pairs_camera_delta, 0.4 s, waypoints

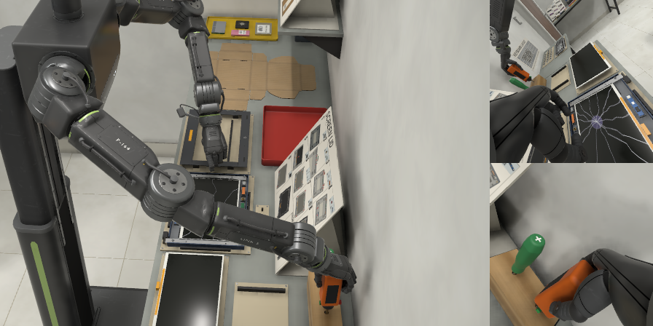R 201 276 1502, -2 75 66, 97 -15 20, 40, tips 19 11 104, 15 65 105, 2 62 105, -10 59 102, -23 59 92. L -98 7 1844, -2 77 64, -22 -63 75, 18, tips 14 -18 91, 14 -61 92, 5 -37 62, -8 -34 56, -18 -33 50. Base. Camera 1340, 2 -77 -64

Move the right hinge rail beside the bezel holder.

R: position x=+0 y=-1 z=+0 rotation rx=-0.1 ry=+0.0 rz=+0.0 grip=+25 thumb thumb_x=-4 thumb_y=-12 thumb_z=+0 index index_x=+1 index_y=+16 index_z=+0 middle middle_x=+1 middle_y=+17 middle_z=+0 ring ring_x=+0 ring_y=+17 ring_z=+0 little little_x=+1 little_y=+18 little_z=-1 | L: position x=+0 y=+1 z=+0 grip=+1 thumb thumb_x=+1 thumb_y=+0 thumb_z=-1 index index_x=+0 index_y=+0 index_z=+0 middle middle_x=+0 middle_y=+0 middle_z=+0 ring ring_x=+0 ring_y=+0 ring_z=+0 little little_x=+1 little_y=+0 little_z=+0 | base forward=+0 left=+0 turn_left=+0.0
